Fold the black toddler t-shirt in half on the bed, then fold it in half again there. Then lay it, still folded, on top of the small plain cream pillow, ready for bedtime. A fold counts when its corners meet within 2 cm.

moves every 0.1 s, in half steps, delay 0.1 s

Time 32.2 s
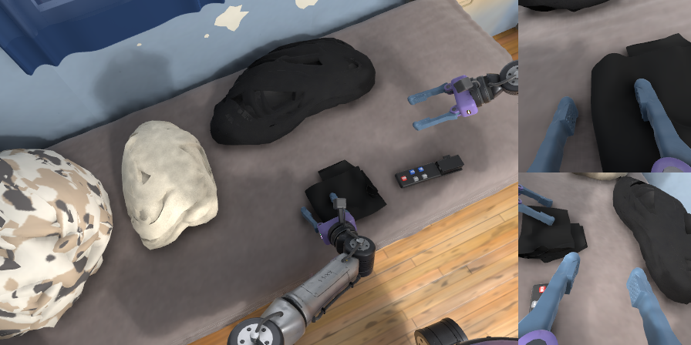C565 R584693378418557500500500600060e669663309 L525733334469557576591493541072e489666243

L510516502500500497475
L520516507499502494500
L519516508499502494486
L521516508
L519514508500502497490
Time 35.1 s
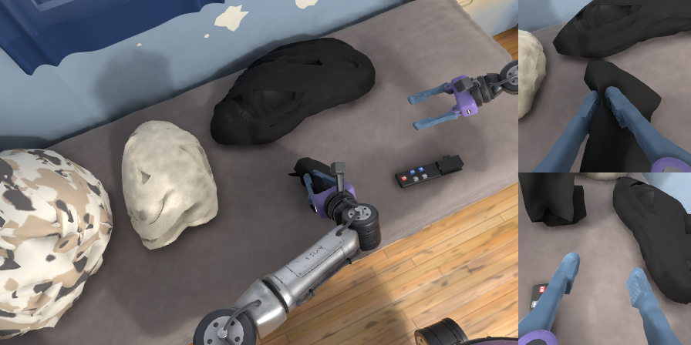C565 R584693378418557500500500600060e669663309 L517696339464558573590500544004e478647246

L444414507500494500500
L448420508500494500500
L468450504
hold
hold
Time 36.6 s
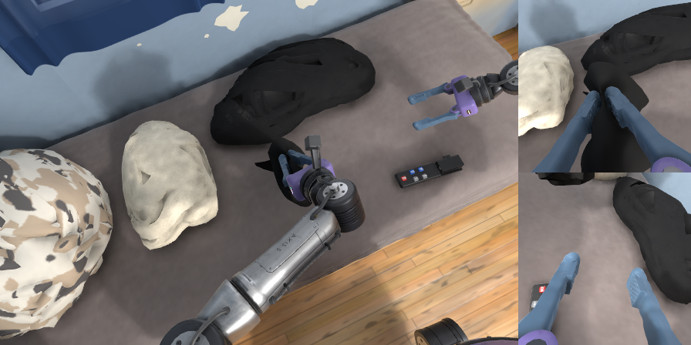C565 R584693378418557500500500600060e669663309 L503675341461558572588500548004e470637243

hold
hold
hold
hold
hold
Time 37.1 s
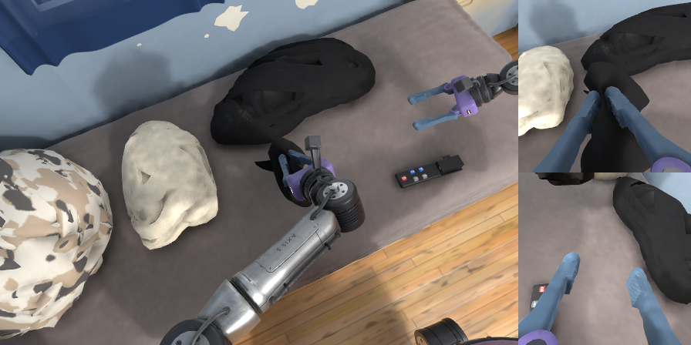C565 R584693378418557500500500600060e669663309 L503675341461558572588500548004e470637243

hold
hold
hold
hold
hold
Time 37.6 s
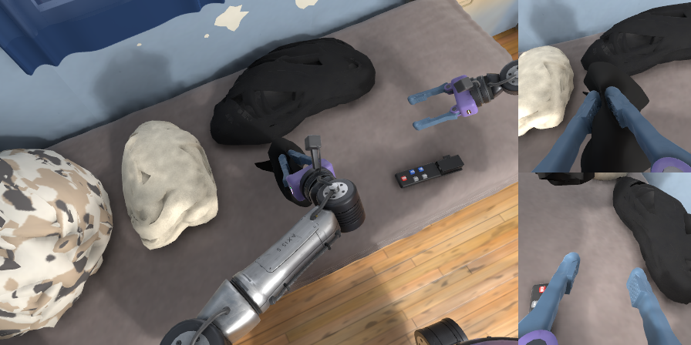C565 R584693378418557500500500600060e669663309 L503675341461558572588500548004e470637243

hold
hold
hold
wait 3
L462480520500496503500
L423460537502492504500
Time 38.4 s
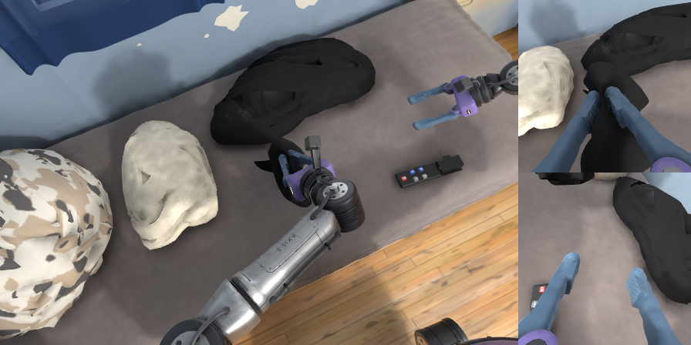C565 R584693378418557500500500600060e669663309 L503675341461558572588500548004e470637243

L408452541503492502500
L411454540506492502500
L410456542506492502500
L410464542503492502500
L407472542503492502500
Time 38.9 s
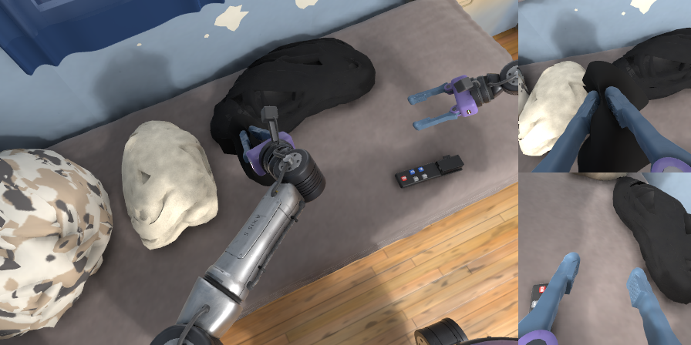C565 R584693378418557500500500600060e669663309 L480664351454555570584500555004e468631242

L407480542502492501500
L406490544502492501500
L406498544502492501500
L410506535502492501500
L419514522502494501500
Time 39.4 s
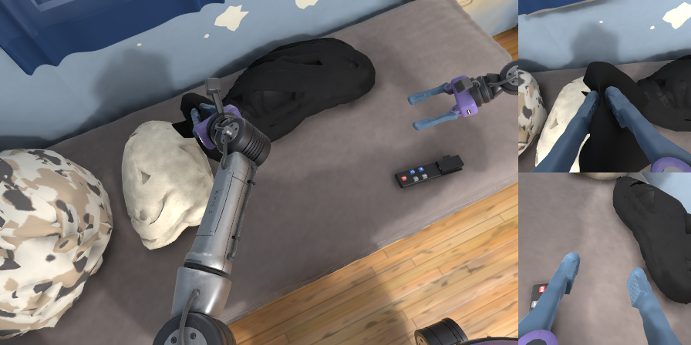C565 R584693378418557500500500600060e669663309 L454660363449553567579500561004e472628246

L432530504500496500500
L444544490
L451554476
L457556467
L458556466
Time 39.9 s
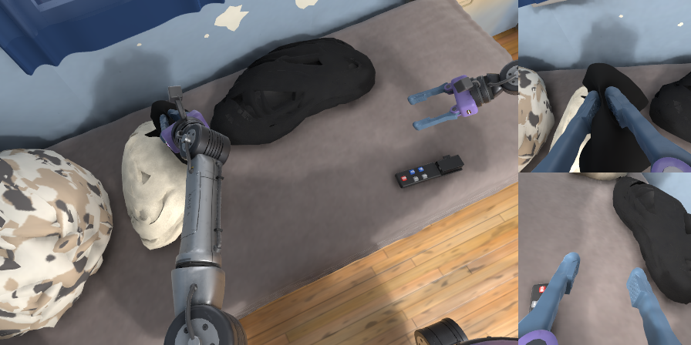C565 R584693378418557500500500600060e669663309 L436668363446553565577500563004e473632247

L460554467
L460552467e481516475
L460548467
L460544467
L460544467
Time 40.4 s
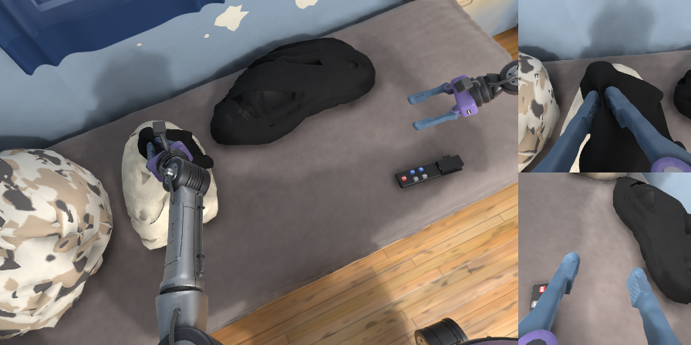C565 R584693378418557500500500600060e669663309 L425683354446553566577500563004e468638240

L460544467
L460544467
L460544467
L463540469
L477524481
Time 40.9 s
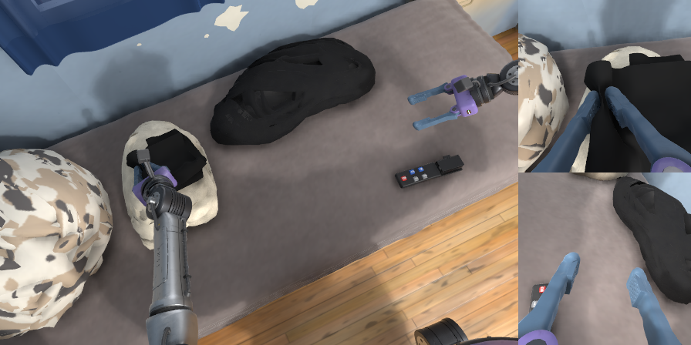C565 R584693378418557500500500600060e669663309 L414695344447553566577500563004e465643234

hold
L498502499
hold
hold
L496502495499500502511
L491502491499500502525
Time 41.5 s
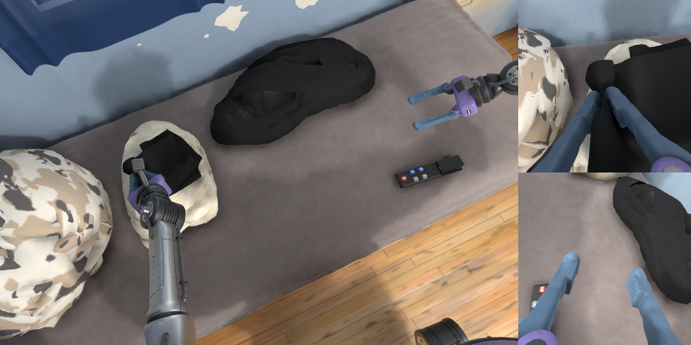C565 R584693378418557500500500600060e669663309 L411698342447553566577499563004e465644233

L487502491
L489500492500500500513
L485500487
L478502482
L478496480
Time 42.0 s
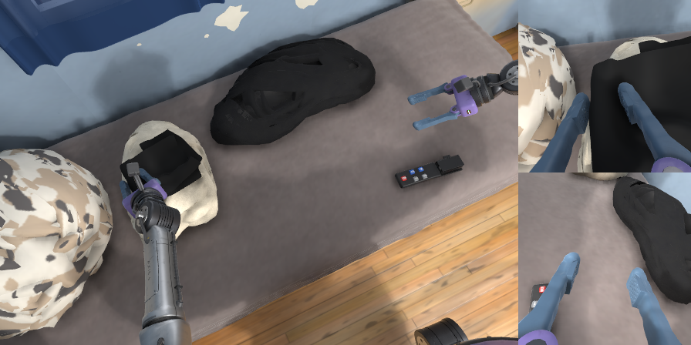C565 R584693378418557500500500600060e669663309 L408698339446553565577500563035e463644231

L483486476500500500509
L497464476
L510442478500500500511
L525426481
L536418484500500500513
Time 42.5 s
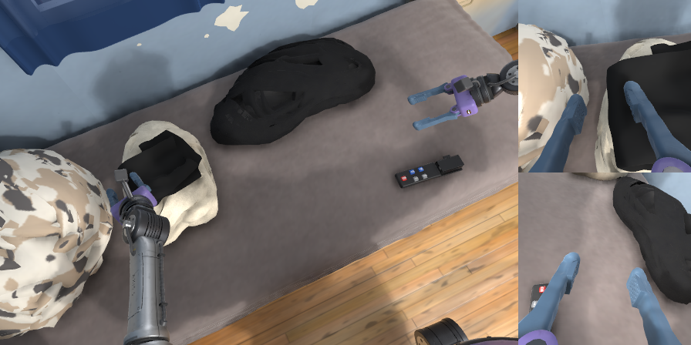C565 R584693378418557500500500600060e669663309 L405691333446553565577500563055e457641223

L546420490
L553424498501500498516
L564432506
L573442514500500500518e499470509
L580446519e503472519
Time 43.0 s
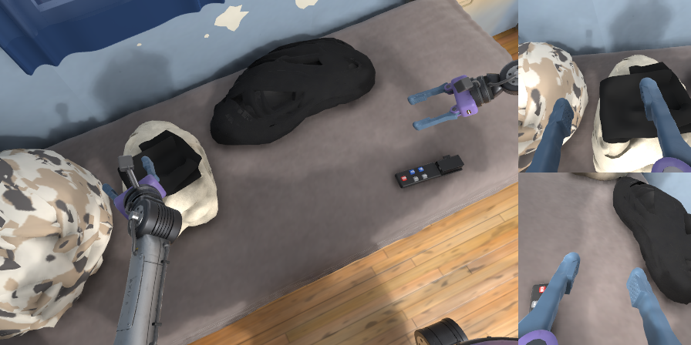C565 R584693378418557500500500600060e669663309 L419670331446553566577500564083e452632215

L575452518e507484522
L547472513
L515490506
hold
L500500500
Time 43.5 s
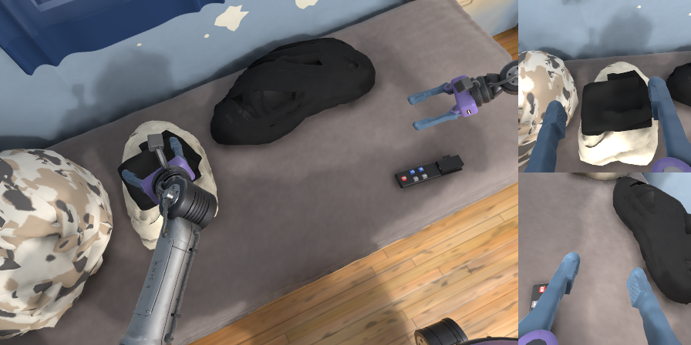C565 R584693378418557500500500600060e669663309 L433660334446553565577500564099e453628219

L498504503500500500474
L490530522
L480556542500500500460
L477570550500500500468
L477570550500500500464
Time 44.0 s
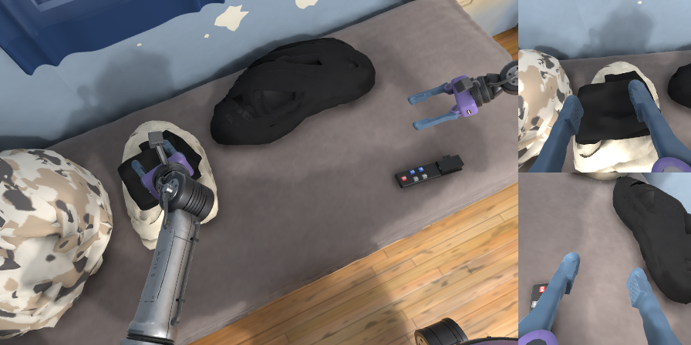C565 R584693378418557500500500600060e669663309 L430668341446553565577500564053e455631223

L477570550
L477568550500500500475
L483568542
L488564531
L492560519
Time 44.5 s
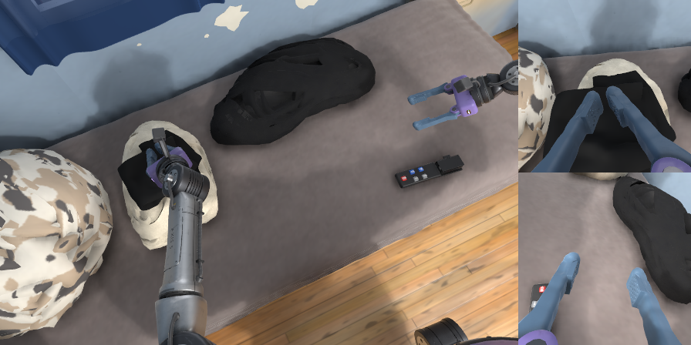C565 R584693378418557500500500600060e669663309 L424687353446554565577500564007e467639239

L497552508
L508542496
L518528488
L527516482499500502503
L534508480500500500503
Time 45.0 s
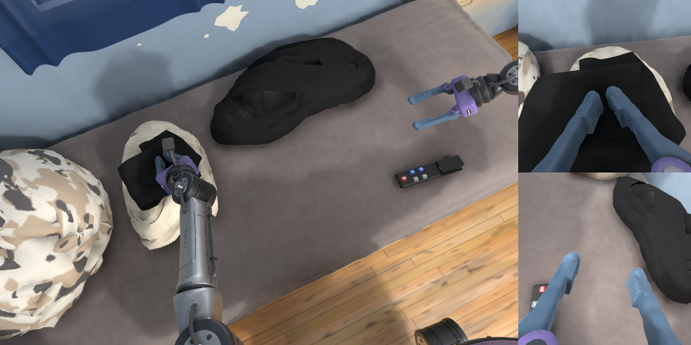C565 R584693378418557500500500600060e669663309 L426698353446553565577500564007e473645243

L536504476500500500503
L536504476500500500497
L535504478
L535504478
L535496478
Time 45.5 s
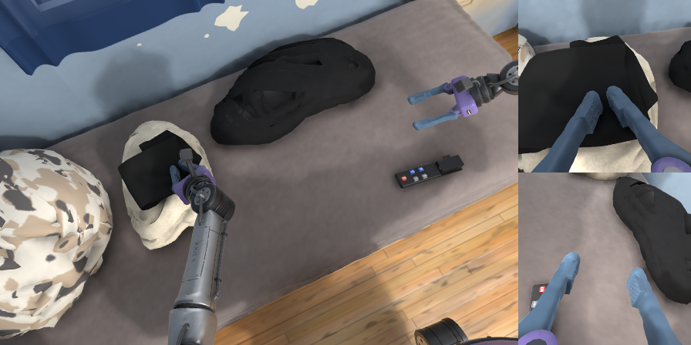C565 R584693378418557500500500600060e669663309 L436699347446553565577500564004e467647235

L532480476500500500528
L528448478e474474477
L521420480500500500540e472460478
L517404480500500500540e472454478
L516400477498500499540
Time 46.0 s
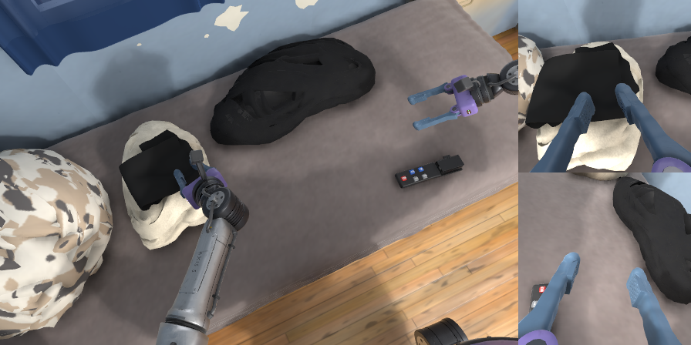C565 R584693378418557500500500600060e669663309 L444686341446553566577500564042e461643228

L518398478498500499532
L515406481
L510440490
hold
hold
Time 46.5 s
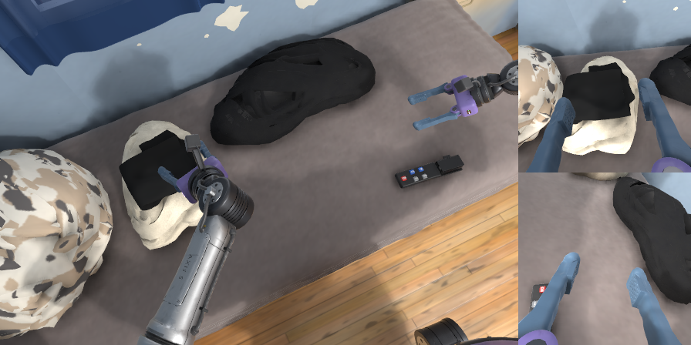C565 R584693378418557500500500600060e669663309 L448665336446553565577500564079e455632223

hold
hold
hold
L500500500
hold
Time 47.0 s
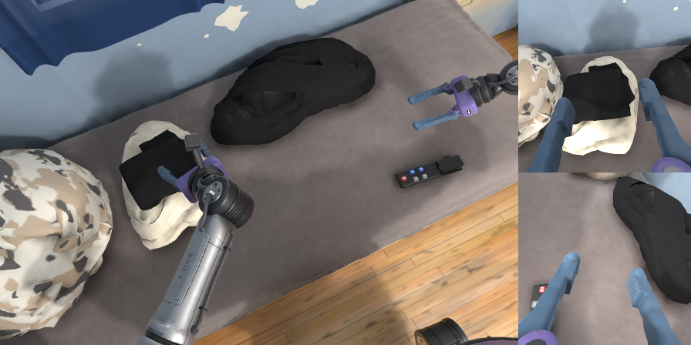C565 R584693378418557500500500600060e669663309 L448665336446553565577500564079e455632223

hold
hold
hold
hold
hold
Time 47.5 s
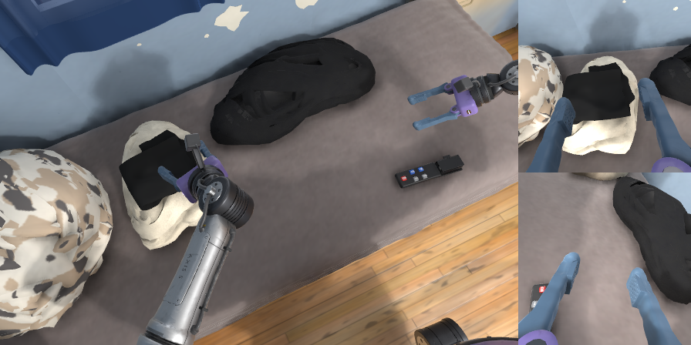C565 R584693378418557500500500600060e669663309 L448665336446553565577500564079e455632223

done
